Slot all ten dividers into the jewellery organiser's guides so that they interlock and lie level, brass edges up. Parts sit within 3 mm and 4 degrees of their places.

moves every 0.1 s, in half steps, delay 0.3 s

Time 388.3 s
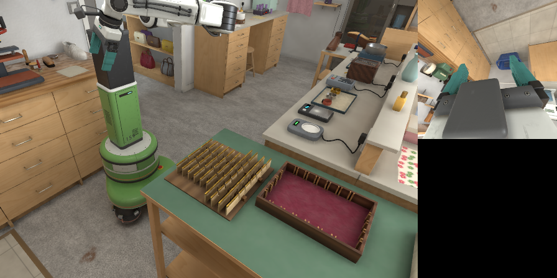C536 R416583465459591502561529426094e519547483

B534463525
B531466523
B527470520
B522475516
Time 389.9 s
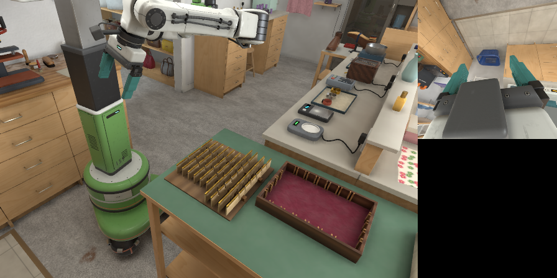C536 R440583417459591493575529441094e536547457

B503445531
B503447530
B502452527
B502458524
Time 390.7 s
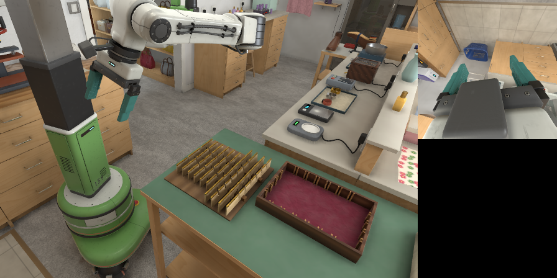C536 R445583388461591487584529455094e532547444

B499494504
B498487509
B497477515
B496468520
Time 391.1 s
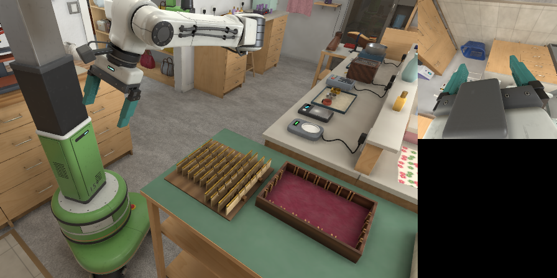C536 R446583384461591486585529456094e531547442

B496462524
B495456528
B495452531
B494449533
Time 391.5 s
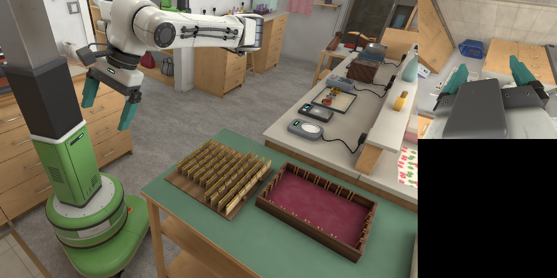C536 R447583376462591483588529462094e529547440

B494449533
B495451532
B495454530
B495458527
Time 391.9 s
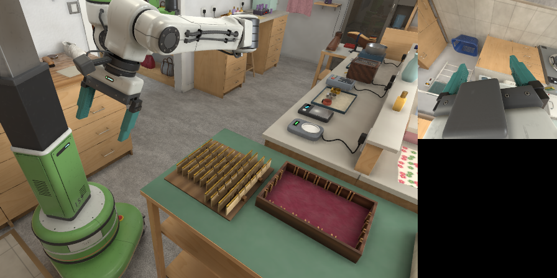C536 R449583366464591480591529469094e525547436

B496464523
B497472518
B497481512
B498491506
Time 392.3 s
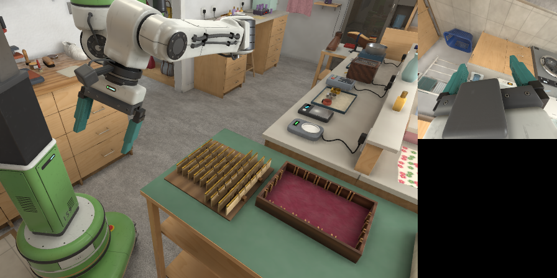C536 R453583355466591477593529478094e523547432

B500494504
B503487509
B507474518
B510461525
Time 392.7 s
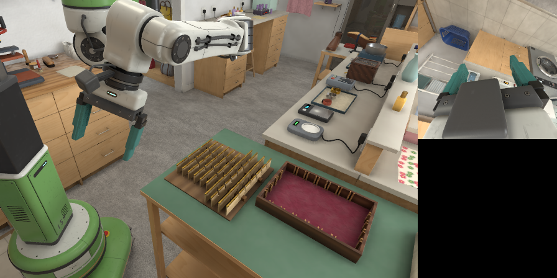C536 R455583352466591476594529481094e522547431

B512452531
B513445536
B514442539
B515441540
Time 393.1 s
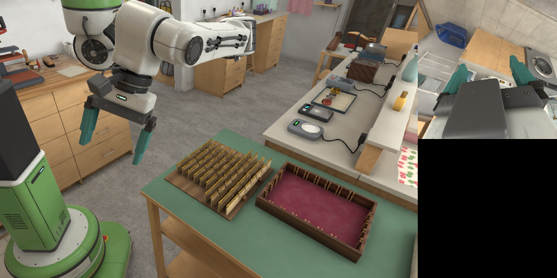C536 R463583346468591474595529486094e526547428

B515444538
B513450534
B510458528
B507469521
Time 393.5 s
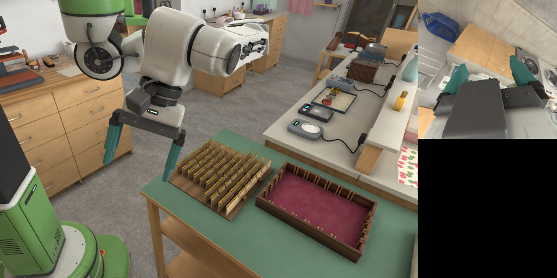C536 R479583334471591470596529497094e532547424

B504482512
B502492505
B504492505
B510482510
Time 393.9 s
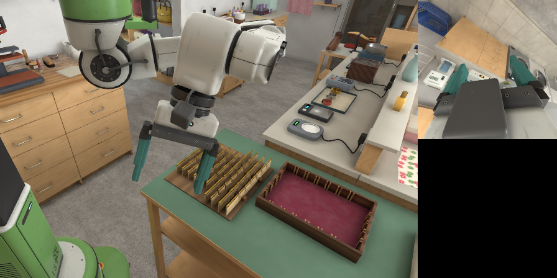C536 R491583328473591468595530505094e536547422

B516471517
B521462522
B525455527
B529449530
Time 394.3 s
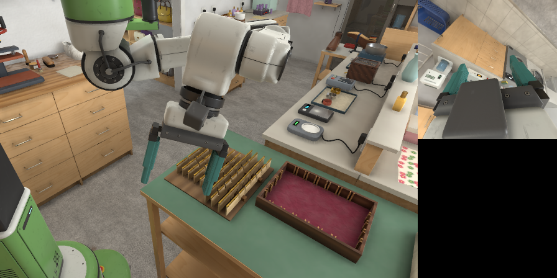C536 R498583326475591467595529508094e540547421

B531446532
B531445533
B530446532
B529450530
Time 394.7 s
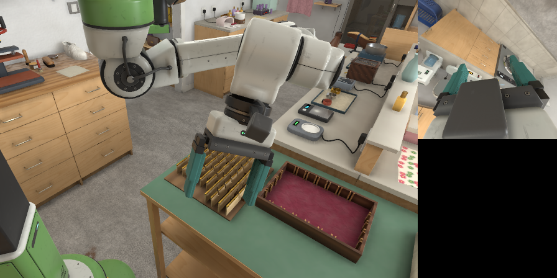C536 R520583320478591465594529516094e554547418

B526456527
B521463522
B515471517
B509482511
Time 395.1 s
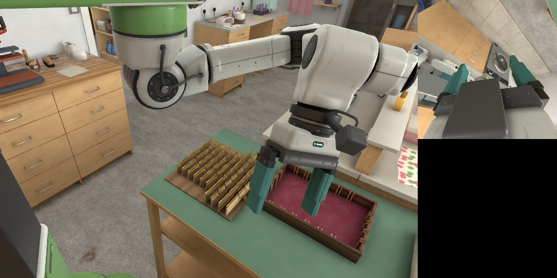C536 R541583316480591464592529524094e567547417

B504492505
hold
hold
hold
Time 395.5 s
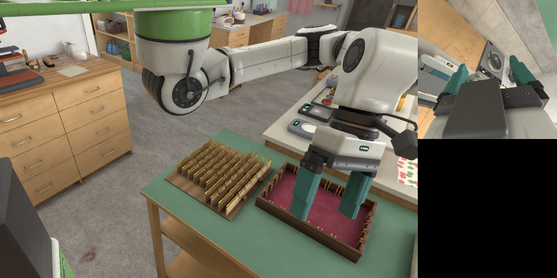C536 R552583315482591463591530528094e572547417

E502501
E516505
E542513
E575523
E606532
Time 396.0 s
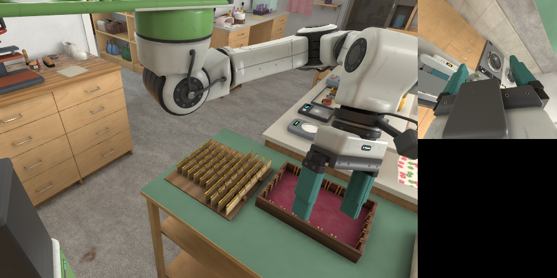C536 R552583315482591463591529528094e572547417

E629539
E642543
E643544
E632540
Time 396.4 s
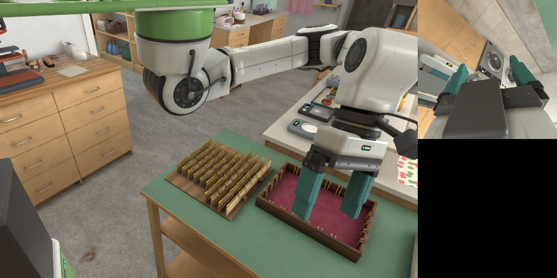C536 R552583315482591463591529528094e572547417

E609533
E577524
hold
hold
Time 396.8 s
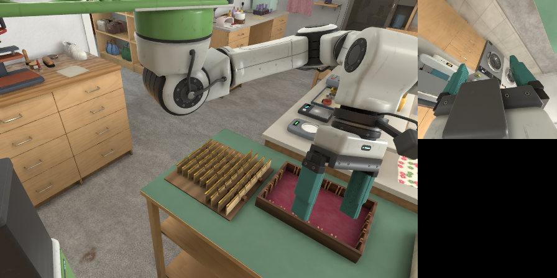C536 R552583315482591463591529528094e572547417

hold
hold
hold
hold
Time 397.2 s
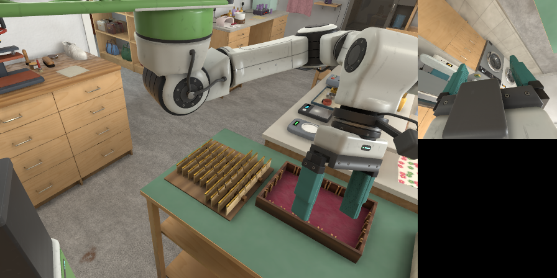C536 R552583315482591463591529528094e572547417

hold
R502512516502492499460
R503526535502482499460
R504542556503472498460
R506552570506466498500e455508574
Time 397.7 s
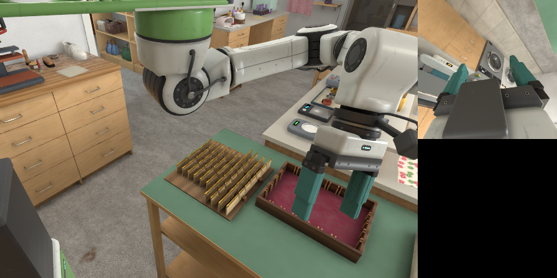C536 R552584316483591463591529530094e572547418

R504558578506462498460e444506580
R506558580506460498460
R504558578506460498460
R505558578509462499460
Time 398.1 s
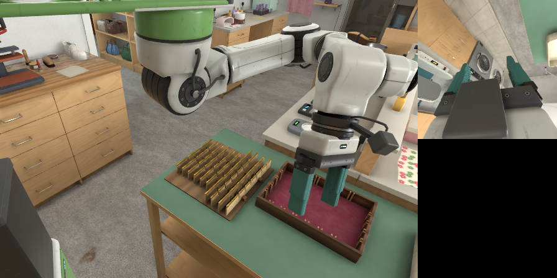C536 R553594330493593463581526552073e563550434

R506560580509462499463e434510562
R506560580507462500500
R504558581507460500500
R504558581507460500500
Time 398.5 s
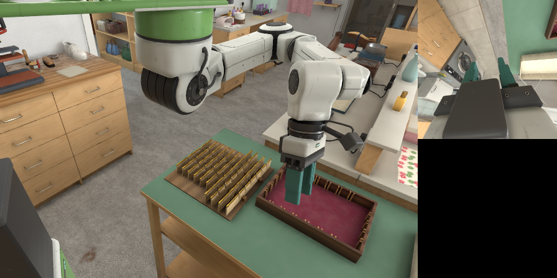C536 R554607347505594468563522574037e549554448

R504558581508462501500
R504558581507462503500
R504558581507460503500e412556536
R502558582507460503500e409558531
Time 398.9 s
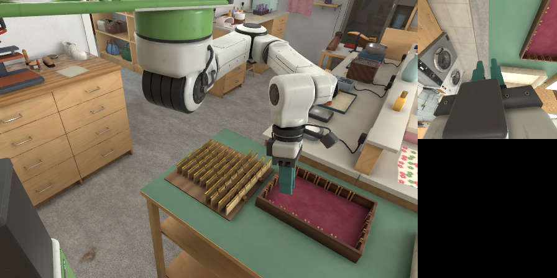C536 R555620364513596475539518590018e532559460

R501558580507462503500e416540521
R501558580507462503500e420524518
R504558581508460504500e431522513
R502558582506460505500
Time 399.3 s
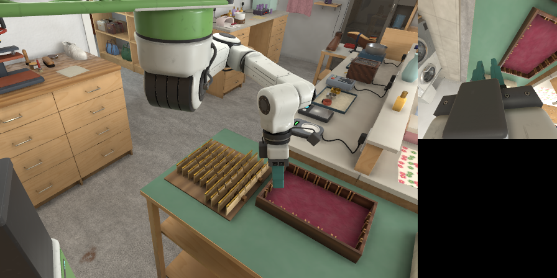C536 R556634383517597484508514599018e513569467

R501556580505460504500
R501556580505462504500
R501558580506462505500
R501558580505460506500
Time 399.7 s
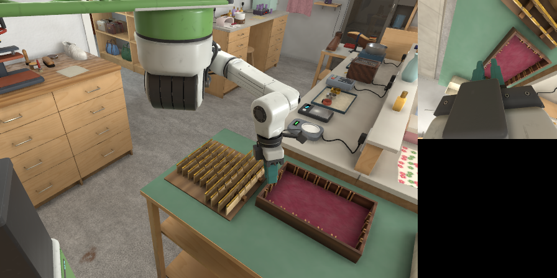C536 R556645398517598492482511598018e498574469

R500558579504460505500
R498556580504462505500
R498544580502462506500
R500536579503462508500
